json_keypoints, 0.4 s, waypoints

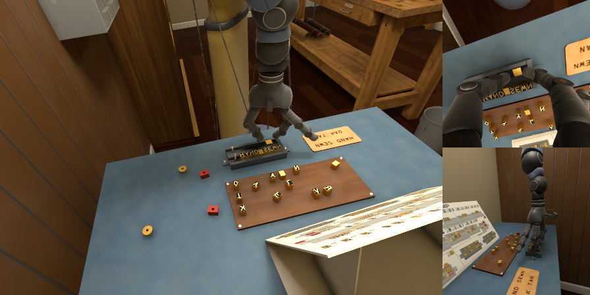R 231 -637 57, 0 0 -100, 97 23 0, 75, tips 0 -24 176, 15 22 178, -15 125 156. Base. Camera 353 -1179 528, -34 65 -68, 92 38 -10
{"arm": {"points": [230.5, -637.5, 177.0, 184.4, -647.9, 56.9, 276.9, -626.0, 57.1], "thumb": [0.0, -23.8, 176.1], "index": [15.2, 22.2, 178.4], "middle": [-15.2, 125.3, 156.5]}, "base": [0.0, 0.0, 0.000]}

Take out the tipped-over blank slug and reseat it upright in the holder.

{"arm": {"points": [221.7, -644.4, 166.8, 175.5, -654.9, 46.7, 268.4, -632.9, 46.9], "thumb": [0.0, -24.1, 176.2], "index": [15.2, 22.3, 178.4], "middle": [-15.2, 126.6, 155.5]}}
